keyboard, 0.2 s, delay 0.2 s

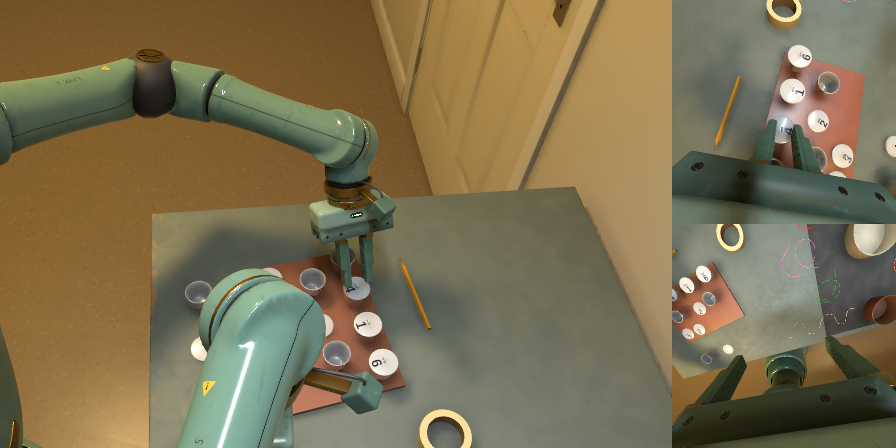R -19 670 261, 0 100 0, 8 0 -100, 110. L 99 879 595, 16 86 -48, -94 -1 -33, 22. Camera 951, 6 79 62, 100 -8 0

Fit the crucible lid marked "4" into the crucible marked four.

L> d1 f2 s1
